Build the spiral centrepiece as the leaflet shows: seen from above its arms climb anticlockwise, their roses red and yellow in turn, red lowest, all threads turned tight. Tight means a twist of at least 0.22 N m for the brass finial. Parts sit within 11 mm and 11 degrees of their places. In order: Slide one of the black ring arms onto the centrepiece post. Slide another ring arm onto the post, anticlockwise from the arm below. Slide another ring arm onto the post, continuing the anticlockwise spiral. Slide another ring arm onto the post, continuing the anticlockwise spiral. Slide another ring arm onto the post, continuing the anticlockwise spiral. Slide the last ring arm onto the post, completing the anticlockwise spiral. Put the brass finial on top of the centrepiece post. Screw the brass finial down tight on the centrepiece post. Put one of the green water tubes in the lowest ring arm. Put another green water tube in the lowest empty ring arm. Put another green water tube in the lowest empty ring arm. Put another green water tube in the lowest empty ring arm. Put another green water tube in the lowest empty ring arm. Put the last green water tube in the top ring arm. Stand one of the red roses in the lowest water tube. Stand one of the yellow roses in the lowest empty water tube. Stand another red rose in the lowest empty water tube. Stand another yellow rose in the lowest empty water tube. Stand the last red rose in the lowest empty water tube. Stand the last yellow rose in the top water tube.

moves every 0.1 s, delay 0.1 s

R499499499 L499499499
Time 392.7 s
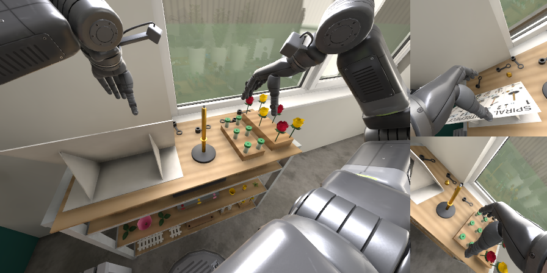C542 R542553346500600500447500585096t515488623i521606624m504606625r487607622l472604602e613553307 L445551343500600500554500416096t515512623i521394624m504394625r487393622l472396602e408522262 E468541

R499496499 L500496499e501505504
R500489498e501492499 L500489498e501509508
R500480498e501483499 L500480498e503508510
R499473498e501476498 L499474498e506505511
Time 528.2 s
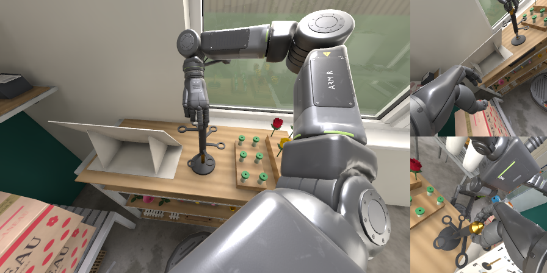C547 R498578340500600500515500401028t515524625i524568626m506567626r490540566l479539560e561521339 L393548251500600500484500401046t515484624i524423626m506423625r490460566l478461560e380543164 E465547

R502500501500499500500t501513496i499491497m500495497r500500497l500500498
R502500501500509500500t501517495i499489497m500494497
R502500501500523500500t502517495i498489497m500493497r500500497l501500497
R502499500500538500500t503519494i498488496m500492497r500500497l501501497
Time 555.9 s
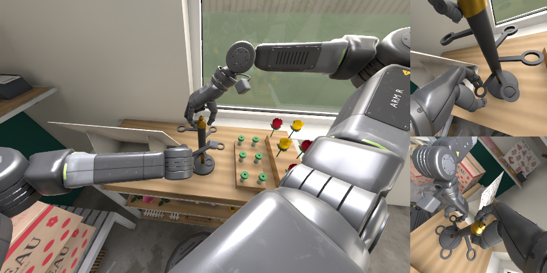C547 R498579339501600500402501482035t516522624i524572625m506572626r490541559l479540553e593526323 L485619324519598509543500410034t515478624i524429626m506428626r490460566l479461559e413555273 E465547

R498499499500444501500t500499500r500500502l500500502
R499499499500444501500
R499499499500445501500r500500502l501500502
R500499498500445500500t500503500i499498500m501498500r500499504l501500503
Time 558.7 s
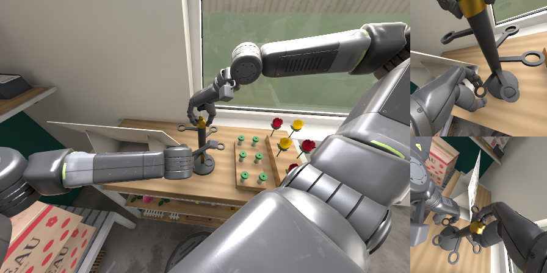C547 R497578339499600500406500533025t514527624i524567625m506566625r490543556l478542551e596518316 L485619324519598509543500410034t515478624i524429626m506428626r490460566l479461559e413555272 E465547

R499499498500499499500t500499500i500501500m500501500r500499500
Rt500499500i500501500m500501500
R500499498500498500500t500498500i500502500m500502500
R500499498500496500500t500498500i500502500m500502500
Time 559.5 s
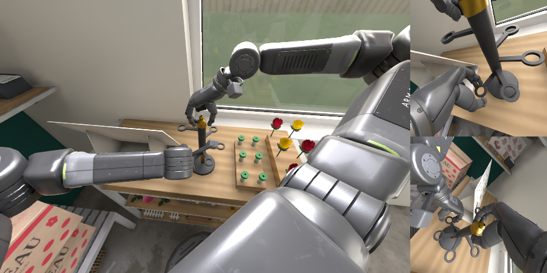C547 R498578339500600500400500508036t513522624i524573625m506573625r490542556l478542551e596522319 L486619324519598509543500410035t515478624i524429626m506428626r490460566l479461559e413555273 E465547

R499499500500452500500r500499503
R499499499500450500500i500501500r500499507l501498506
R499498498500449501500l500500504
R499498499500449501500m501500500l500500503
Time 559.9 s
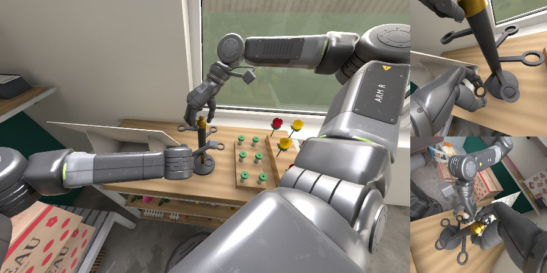C547 R498578339501600500417500444036t514521624i524572625m506573625r490541561l478540555e588525327 L485619324519598509543500410034t515478624i524429626m506428626r490460566l479461559e413555272 E465547

R499499499500449501500t501499500r500500502l500500502
R500499499500450500500r500500502
R500499499500456500500
R500499499501465500500t500502500i499498500m500498500r500499502l501499502e470491507
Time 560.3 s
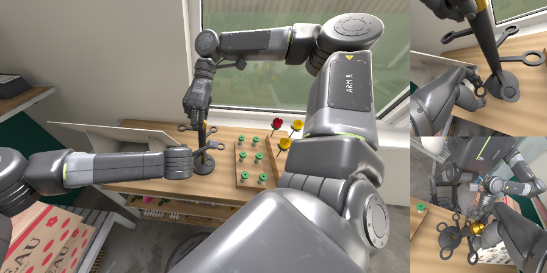C547 R498578339500600499474499404038t515521624i524573625m507573625r490541564l478540558e572522335 L486619324519598509543500410034t515478624i524429626m506428626r490460566l479461559e413555272 E465547

R500499498501479500500t500505500i499495500m500495500
R500499498500491500500
R501499498500498500500t500504500i500496500m500495500
R501499499500499500500t500504500i500496500m500495500
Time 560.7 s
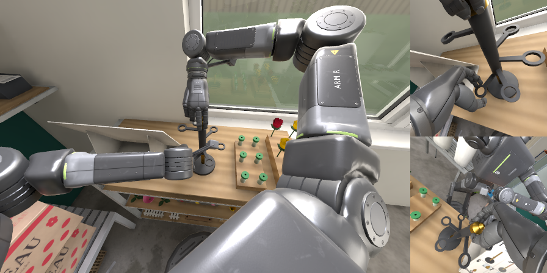C547 R498578339500600500500500400029t515524624i523569625m507569625r490540566l479539560e564520337 L486619324519598509543500410034t515478624i524429626m506428626r490460566l479461559e413555273 E465547

R500499499t500499500i500496500m500499500
R499500499500499499500i500496500
R499500499501498500500t501506498i500498499m500495498
R499500499501499500500t502520494i499492497m499489496r500501498l500501498
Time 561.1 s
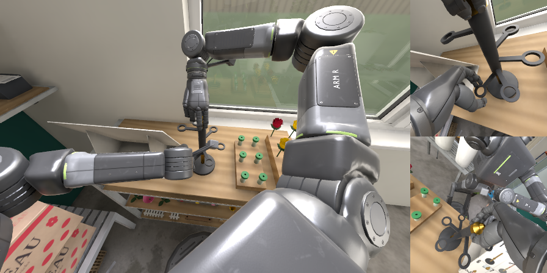C547 R498578339500600499501499400028t515524624i524566626m507568626r490540566l479539560e563520337 L486619324519598509543500410034t515478624i524429626m506428626r490460566l479461559e413555273 E465547

R500499499500508500500t503529490i498487495m499485494r500500497l501500497
R500499499500520500500t502529490i498486496m499485494l501500497
R500499498500531500500t503531489i498485495m499483493r500500497l501500497
R499499498501539500500t504533487i498484495m499481492r500500497
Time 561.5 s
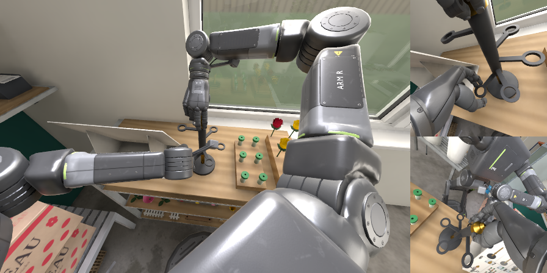C547 R498579339500600500484500401024t514528624i524565625m506567625r491540563l479539557e566520336 L486619324519598509543500410034t515478624i524429626m506428626r490460566l479461559e413555273 E465547

R499499498500541500500l500500498
R499499498500540500500r500500497l500500498
R499499499500538500500l500500498
R499499499501536500500t506534486r499500497l500501498
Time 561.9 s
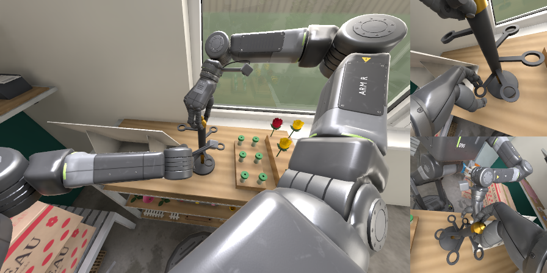C547 R498579339500600500434500425023t513528624i524564625m506567625r491540560l479539554e579522331 L486619324519598509543500410035t515478624i524429626m506428626r490460566l479461559e413555273 E465547

R499499499501535500500
R499499499500535500500
R499499499500534500500r500501499l500501499
R499499500500533500500
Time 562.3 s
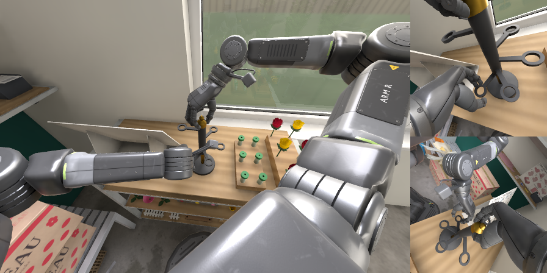C547 R498579339500600500406500465023t513528624i525564625m506568625r490540558l479540552e590524325 L486619324519598509543500410035t515478624i524429626m506428626r490460566l479461559e413555273 E465547

R499499500500527500500
R499499500500520500500t509534486m499480491r500501499l500501499
R499499500501514500500
R500499501501513499500 Li500500499m500501499
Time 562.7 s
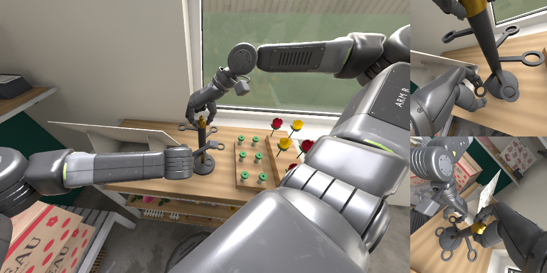C547 R497579339499600500400499498023t511528624i525563625m507568626r490541557l478541551e595524321 L486619324519598509543500410035t515478624i524428626m506428626r490460566l479461559e413555273 E465547

R500499501500513499500t511534486r500502499
R500499501500513499500
R500499500500513499500 Li500501500
R500499500500513499500 Lm500502500
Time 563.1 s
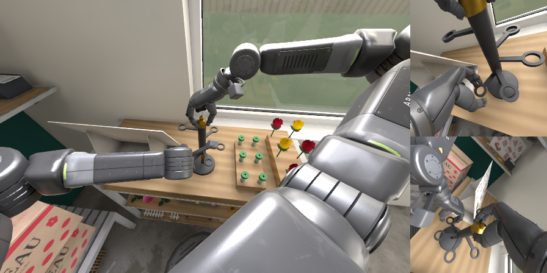C547 R497579339499600500401499515023t511528624i525563625m507568626r490543556l478542551e596521318 L486619324519598509543500410035t515478624i524428625m506427625r490460566l479461559e413555273 E465547

R501499500500513499500t512534486m498479491
R501499500500513500500
R501499500501509499500
Rt513534486i496486495 Lm500503499
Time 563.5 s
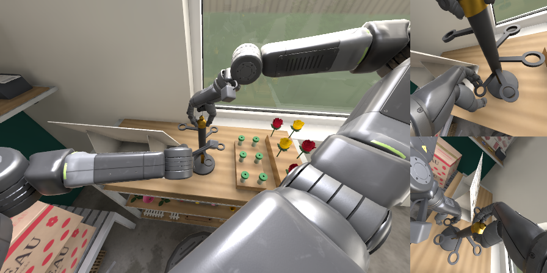C547 R497579339499600499405499531023t512528624i525563625m506568626r490543556l478542551e596517316 L486619324519598509543500410035t515478624i524428625m506428626r490460566l479461559e413555273 E465547

R501499500500502499500 Li500502500
hold
hold
Rt507520494i499492498m500488496
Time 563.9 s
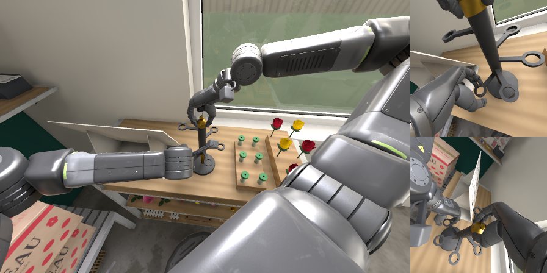C547 R497579339499600500405499532023t514528624i523564625m505568626r490543556l478542551e596516315 L486619324519598509543500410035t515478624i524429625m506428625r490460566l479461559e413555273 E465547

Rt500502500i500499500m500499500
Rt499499500i500501500m500501500 Lm500503499
Rt500499500i500501500m500501500
Rt500498499i500502499m500501499
Rt500498500i499502500m500502500 Lm500504500
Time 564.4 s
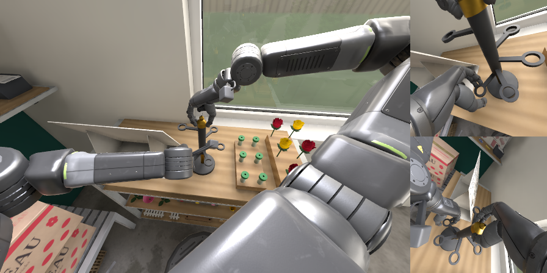C547 R497578339499600500406499533028t513526624i524566625m506571626r490543556l478542551e596516315 L486619324519598509543500410034t515478624i524429625m506428625r490460566l479461559e413555273 E465547

Rt501494500i499506500m500505499r500499502l500499501
Rt501495500i499506500r500498506l501498505
Ri500506500m501502500r500499505l500499504 Lm500503499
Rt501499500i500502500m501499500r500499503l501498504 Li499501500
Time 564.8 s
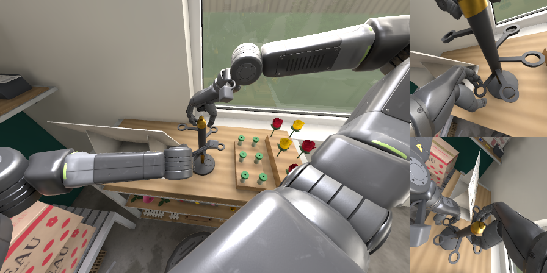C547 R497579339500600500406500533038t514520624i523573625m506575625r490541559l478540554e595515315 L486619324519598509543500410034t515478624i524429625m506429626r490460566l479461559e413555273 E465547

Ri501500500r500498503l501498503
Rm500498500r500498504l501499503
Rt500501500i500499500 Lm500503499
Li500501500
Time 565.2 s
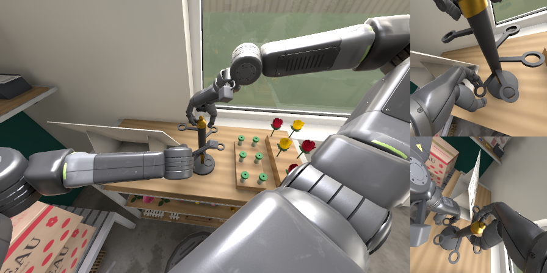C547 R497579339500600500406500533038t515520624i524574625m506573625r490539564l479538558e595515315 L486619324519598509543500410034t515478624i523429626m506429626r490460566l479461559e413555273 E465547

Rr500501501l500500501
Rr500501501l500500501
Rl500500501
R500498498
R499498497
R499498497 Li501501499
Lm500503498
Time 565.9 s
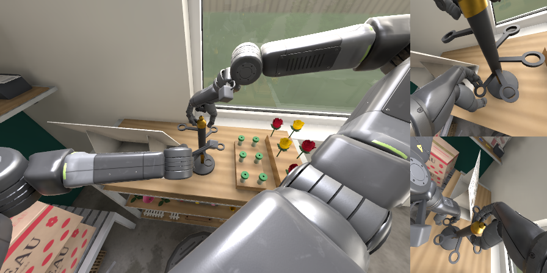C547 R497578338500600500406500533037t515521624i523573625m506573625r490540566l479539559e595515315 L485619324519598509543500410034t515478624i523429626m506429625r490460566l479461559e413555273 E465547

hold
hold
R500498499500490500500 Lm500503499
R500498499500479500500
R500499500500469500500 Li499500500
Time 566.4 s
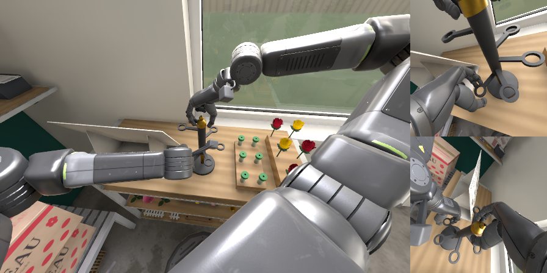C547 R497578338500600500404500529037t515521624i523573625m506573625r490540566l479539559e596516316 L486619324519598509543500410034t515478624i524429625m506428625r490460566l479461559e413555273 E465547

R499499500500464500500 Lm500503500
R499498499500465500500
R499498499501472501500t500502500i500498500m500497500
R499499498501483501500t500504500i500496500m500495500 Li500501501
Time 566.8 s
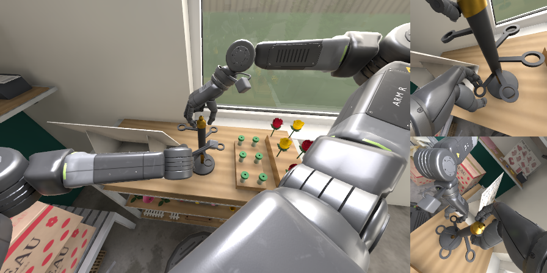C547 R497578339500600499401500484037t515521624i523573625m506573625r490540566l479539559e593524322 L485619324519598509543500410034t515478624i524429625m506428625r490460566l479461559e413555272 E465547

R500499498500493500500i500496500m500495500
R500499498500498499500t500504500i500496500m500495500
R500499499500499500500t500503500i500496500m500499499
R500499499500499500500t500499500i500496500
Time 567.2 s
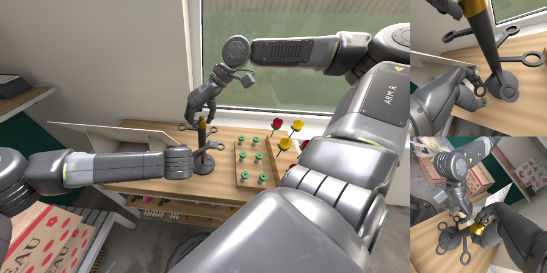C547 R497578339500600500405500469030t515524624i523569625m506569626r490540566l479539559e592524324 L486619324519598509543500410034t515478624i524429626m506428625r490460566l479461559e413555272 E465547

R500499499500499500500i500498500m500500499 Li500501499
R500499498501498500500t501512498i499495499m500492498r500500499l500500499
Rt502524493i499489497m499487496r500500497l501500497
R500499498500498500500t502522494i499490497
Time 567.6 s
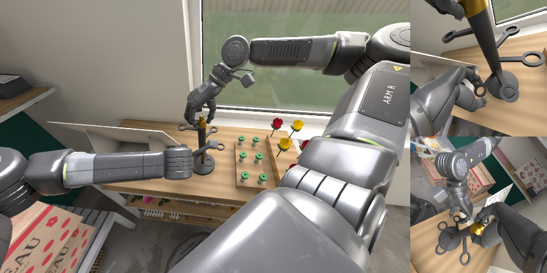C547 R497578339500600500406500467028t515524624i524567625m506568625r490540565l479539559e591524324 L486619324519598509543500410034t515478624i524429625m506428625r490460566l479461559e413555273 E465547

R500499498500500500500t503524492i499488496m500487495r500500497
R500499498500506500500r500500497l501500497
R500499498500514500500
R500499497500518500500t503525491i498488496r499500497 Lm500503499
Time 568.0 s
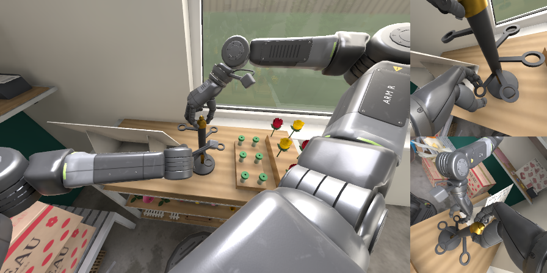C547 R497578339500600500405500468025t515526624i524566625m506567625r491540562l479539556e592525324 L486619324519598509543500410034t515478624i524429625m506429625r490460566l479461559e413555272 E465547

R500499497500518500500t504527491i497487496m499486495r499500497l500500498
R499499498500516500500t507530489i497486496m499484494
R499499499500514500500t509533487i497485495m499482493r500501498l500501498
R499499499501513500500t511533487l500501499
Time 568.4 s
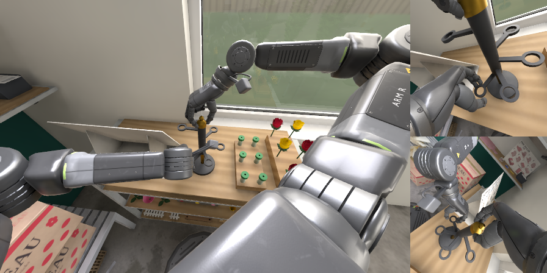C547 R497578339500600499400500492024t510527623i524565625m507567625r490540558l479539553e595524321 L486619324519598509543500410034t515478624i524429625m506429625r490460566l479461559e413555273 E465547

R499499499501513499500r500501499 Li500500501
R499499499500513499500t513533487m498482492r500501499l500501499
R499499499500513500500
R499499499500513500500t515534486r500501499l500501499 Li500500499
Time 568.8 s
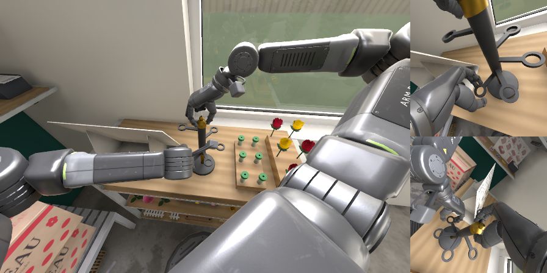C547 R497578339500600500400500509023t508527623i524564625m507566625r490541557l479540552e595521319 L485619324519598509543500410034t515478624i524429626m506429625r490460566l479461559e413555273 E465547

R499499499500513500500 Li500500499
R499499499500513500500e499484491
R499499499501512500500t517534486i497485495r499502499l500501500
R499499499501509500500
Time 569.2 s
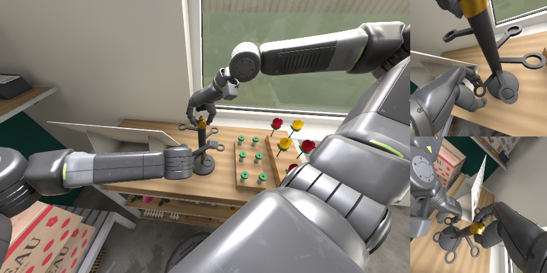C547 R497578339500600499403500526023t508527623i524564625m507566625r490542556l478541551e595517316 L485619324519598509543500410035t515478624i524428625m506428625r490460566l479461559e413555273 E465547

hold
Rt518534485
Li500501500m500505499
Rt519534485
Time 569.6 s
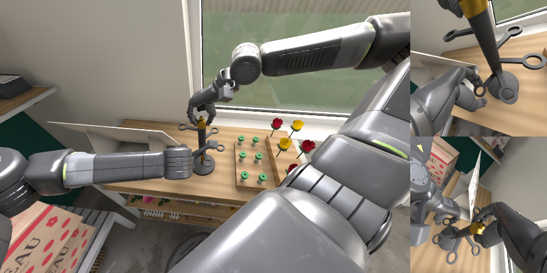C547 R497578339500600500406500533023t509527623i524565625m506566625r490543556l478542551e595514315 L485619324519598509543500410035t515478624i524428625m506428625r490460566l479461559e413555273 E465547

Rt510518495i498492497m499491496
Rt499500500i500499500m500500501
Rt499499500i500501500m500501500 Lm500505499
Rt500499500i500502500m500502500
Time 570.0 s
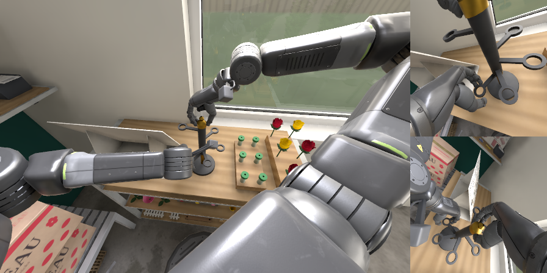C547 R497578339499600500406500533025t509526623i524565625m506566625r490543556l478542551e595514315 L485619324519598509543500410034t515478624i524429625m506428625r490460566l479461559e413555273 E465547

Rt501499500i500502500m500503500
Rt501499500i500503500m500503500
Rt504495500i500506500m500505500r500498504l501498502
Rt506495500r500499503l500499503
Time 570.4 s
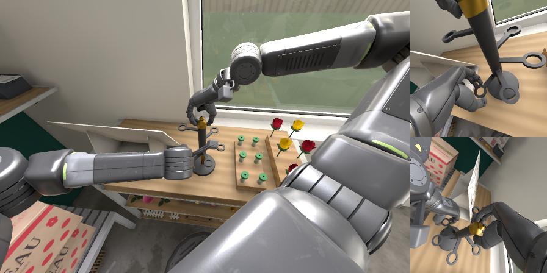C547 R497578339500600500406500534030t508523623i524568625m506569625r490543556l478542551e594514314 L486619324519598509543500410033t515478624i524429625m506430625r490460566l479461559e413555273 E465547

Rt506497501i499503500r500498507l501498506
Rt504500500r500500504l500499504 Lm500501500
Rt502501500r500500504
Rt501501500r500500502l500500502
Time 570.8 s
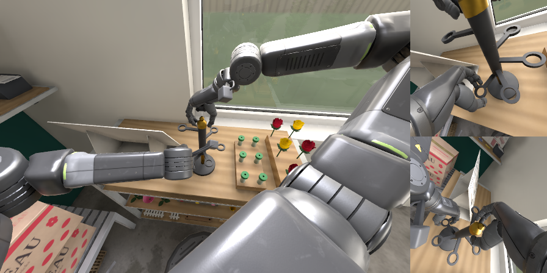C547 R497578339500600500406500534038t514519624i524572625m506573625r490541562l478540556e594514315 L486619324519598509543500410033t515478624i524429625m506431625r490460566l479461559e413555273 E465547

Rr500500502 Lm500500499
Rr500500502
Rl501500501 Lm500499500
Rt500501500r500499501 Lt500502500i500497500m500496500
Rl501500501 Lt500508500i500492500m500491501
Rr500499501l500499501 Lm500491500
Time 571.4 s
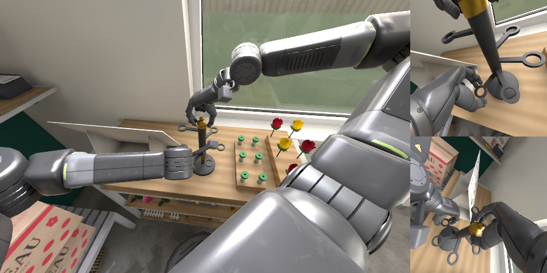C547 R497578339500600500406500534037t515520624i524572625m506573625r490541565l479540559e594514315 L486619324519598509543500410036t515479625i524427625m506428625r490460566l479461559e413555273 E465547

hold
hold
hold
R499498499 L499498499
R499492499 L498492498e499505499
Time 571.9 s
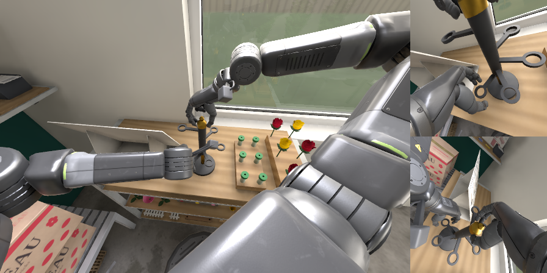C547 R497578339500600500406500534037t515521624i524572625m506573625r490540566l478539560e594514315 L486619324519598509543500410050t515485624i524421625m506420625r490460566l479461559e413555273 E465547

R500485499 L497485497e495509497
R500477498 L494478496500501500500e492509495
R501471498500499499500 L490474493500502501500e488504493
R508465498500497499500 L482471487500504502500e480495488
